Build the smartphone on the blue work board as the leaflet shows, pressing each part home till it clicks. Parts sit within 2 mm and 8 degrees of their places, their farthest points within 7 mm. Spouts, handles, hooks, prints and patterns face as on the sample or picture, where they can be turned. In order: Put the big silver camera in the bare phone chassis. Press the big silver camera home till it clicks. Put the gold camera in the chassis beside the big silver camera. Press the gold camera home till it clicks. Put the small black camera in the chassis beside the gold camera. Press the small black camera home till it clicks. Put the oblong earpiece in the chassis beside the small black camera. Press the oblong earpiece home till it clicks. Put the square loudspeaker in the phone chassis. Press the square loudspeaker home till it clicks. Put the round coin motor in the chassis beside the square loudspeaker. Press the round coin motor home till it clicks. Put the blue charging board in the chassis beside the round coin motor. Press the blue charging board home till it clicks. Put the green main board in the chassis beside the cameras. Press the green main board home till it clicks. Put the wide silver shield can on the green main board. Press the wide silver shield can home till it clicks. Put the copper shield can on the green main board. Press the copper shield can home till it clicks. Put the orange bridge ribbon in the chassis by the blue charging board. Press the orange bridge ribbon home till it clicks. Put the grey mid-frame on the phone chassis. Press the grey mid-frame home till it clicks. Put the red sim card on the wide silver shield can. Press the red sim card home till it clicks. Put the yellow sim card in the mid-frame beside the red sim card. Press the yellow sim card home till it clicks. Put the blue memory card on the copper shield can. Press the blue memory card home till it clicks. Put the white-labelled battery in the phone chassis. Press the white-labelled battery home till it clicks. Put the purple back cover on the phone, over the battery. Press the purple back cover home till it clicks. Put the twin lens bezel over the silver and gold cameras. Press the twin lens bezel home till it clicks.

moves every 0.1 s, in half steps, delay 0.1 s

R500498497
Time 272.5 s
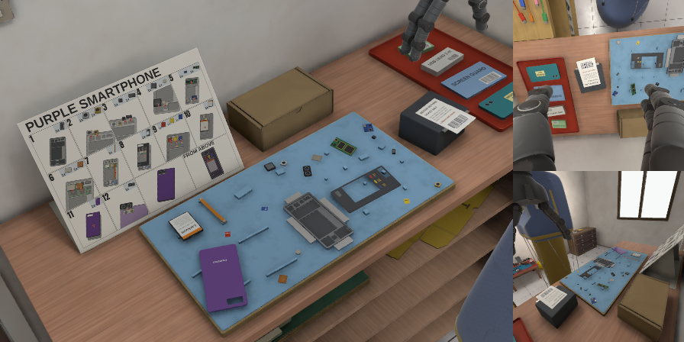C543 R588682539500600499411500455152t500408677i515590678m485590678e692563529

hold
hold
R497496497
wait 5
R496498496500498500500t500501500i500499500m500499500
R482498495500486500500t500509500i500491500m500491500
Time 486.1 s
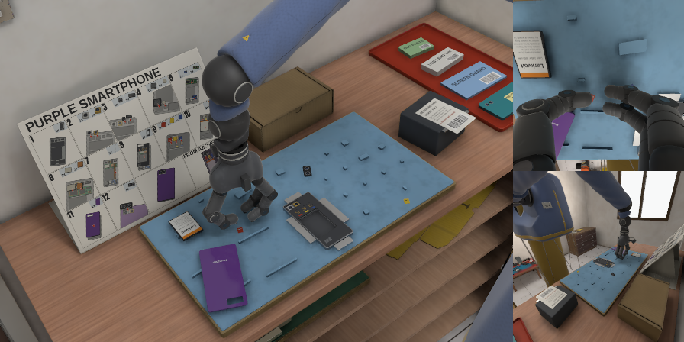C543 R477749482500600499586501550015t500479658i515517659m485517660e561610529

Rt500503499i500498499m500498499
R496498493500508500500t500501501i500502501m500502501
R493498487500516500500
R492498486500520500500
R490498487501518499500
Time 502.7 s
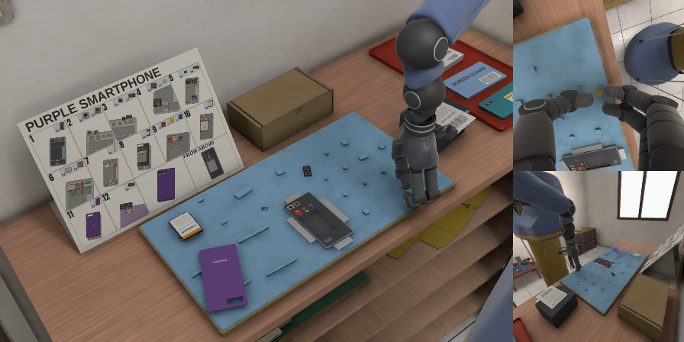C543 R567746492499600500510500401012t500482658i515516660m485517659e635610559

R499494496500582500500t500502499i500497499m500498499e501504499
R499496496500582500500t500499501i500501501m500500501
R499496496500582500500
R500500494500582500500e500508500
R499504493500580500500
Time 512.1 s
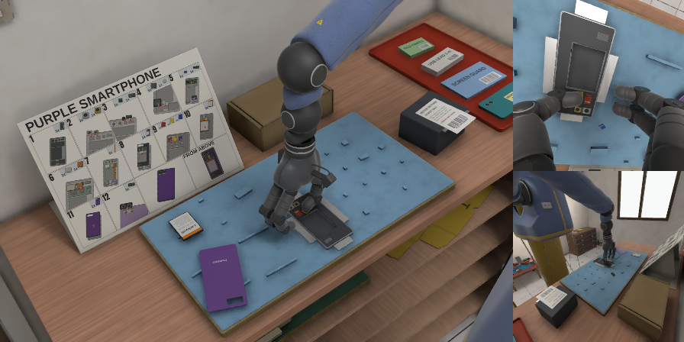C543 R505750482492599492431489428047t500465658i515534660m485534660e589617548

R497500506
R497498506t500500501
R497498506501510501500
R497500503501520501500t500499501
R496500501500524500500
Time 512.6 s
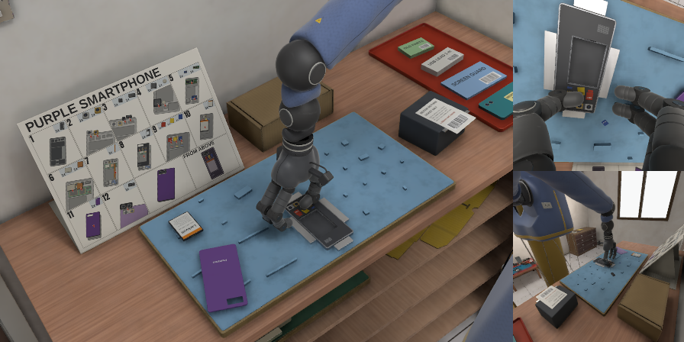C543 R504750484491599493426489434046t500466659i515534660m485534660e590618548

R496498501500522500500
R497498500499514501500t500498501
hold
R500496497
R499492496
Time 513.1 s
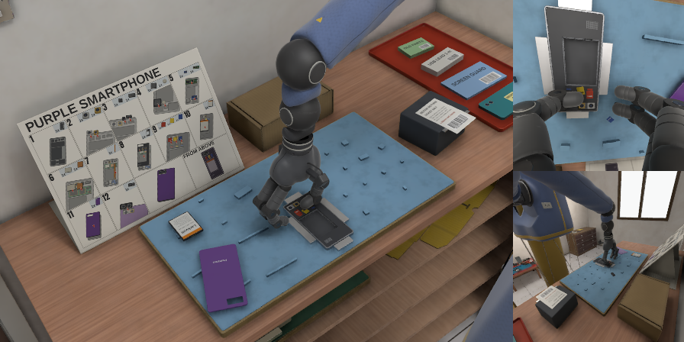C543 R504750484491599493419488443047t500465659i515534660m485534660e591619549

R499486496t500499500
R500482497t500500499
Rt500501499
hold
hold
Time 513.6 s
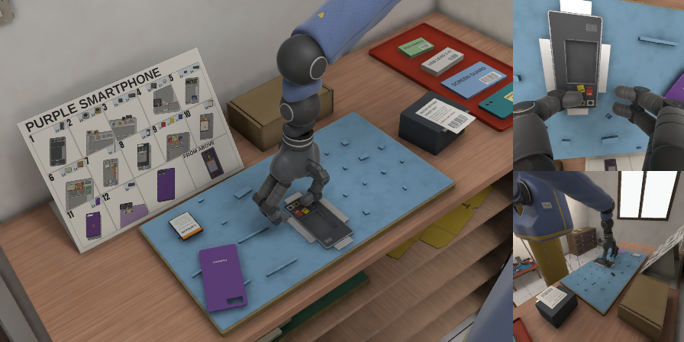C543 R504748484490599493419488442047t500464658i515534660m485534660e592618549

hold
R504498502503500497500t500503500i500496500m500496500
R511498506506500494500t500511500i500488500m500488500
R513498507504498493500i500488500e487486493
R514498506504498493500t500512500i500488500m500488500e487488493
R513498507506500494500t500508500i500495500m500495500
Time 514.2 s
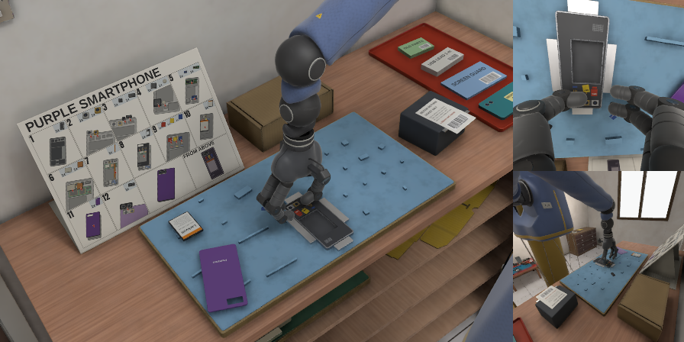C543 R506748486494600496419493441027t500474658i515523660m485523660e589615548

R513498507504500493500t500499500i500499500m500499500
R513498507506498492500t500499498i500496498m500496498
R511498506506498494500t500499500i500498500m500498500
R507498502504500496500t500503499i500497499m500497499
Rt500510496i500493497m500493497
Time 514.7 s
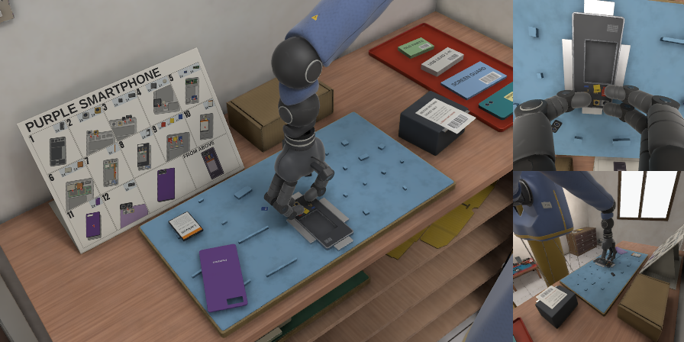C543 R510748489500600500420500441018t500478658i515518659m485518659e587613546

Rt500502500i500499500m500499500
Rt500505498i500497499m500496499
Rt500497503i500504502m500504502
R500502497
R500508497500502500500
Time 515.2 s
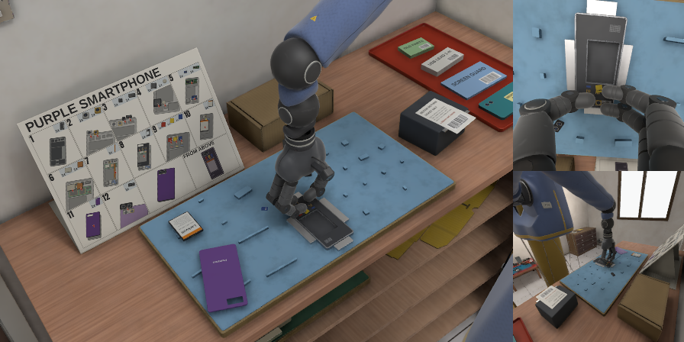C543 R510748489500600501419501441010t500483657i515515659m485515659e587614546

R500512497
R500512497
R500508497
R500504497
hold
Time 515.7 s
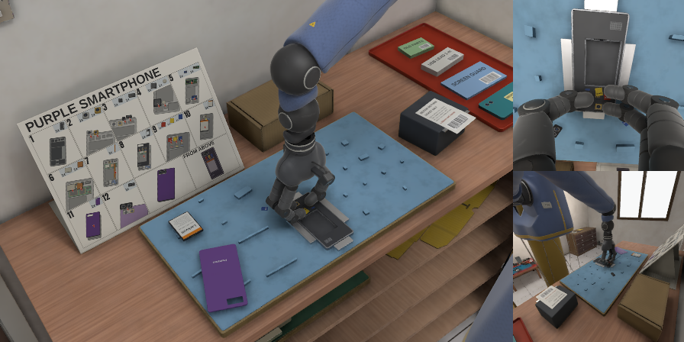C543 R510752489500600501419501441014t500481658i515517659m485518659e586616546

hold
Rt500506500i500496500m500496500
hold
Rm500496500
Rt500504500i500496501m500496501
Ri500496501m500496501
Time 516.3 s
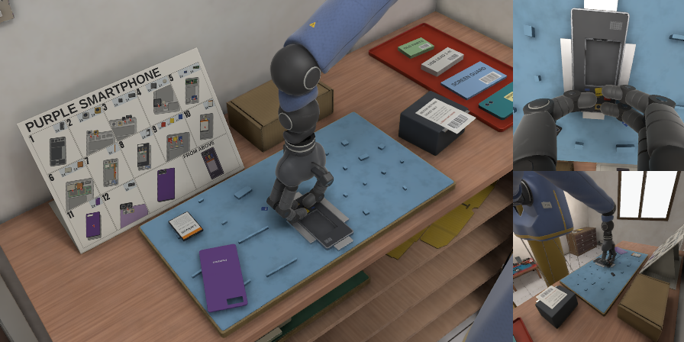C543 R510752489500600501419501442005t500487658i515514659m485513660e586616546

Rt500498500i500501500m500496500
Ri500501500m500495500
Rt500501499i500499499m500499499
Rt500504499i500497500m500499499
hold
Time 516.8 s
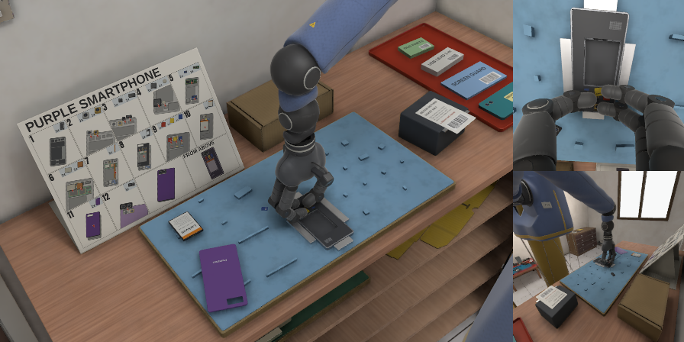C543 R510752489500600501419501441002t500486658i515513659m485509659e586616546

hold
Ri500497499
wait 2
R500496497
R500494497500502500500
R501494501500512500500
R500496506500520500500
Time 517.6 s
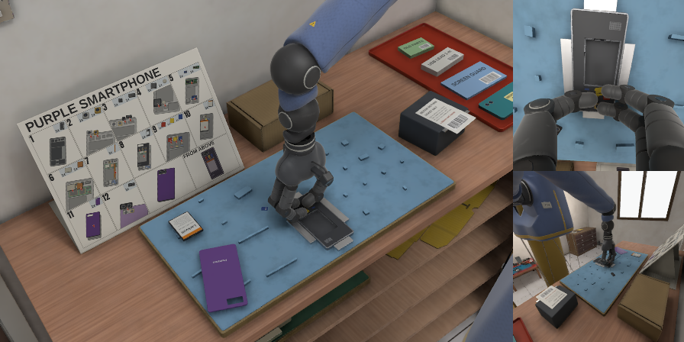C543 R510751489500600500418501443002t500487659i515514660m485509659e587616547

R498498507500524500500e506506503
R500500506500524500500
R500498503500514500500
Rt500502499i500497499m500499500
hold
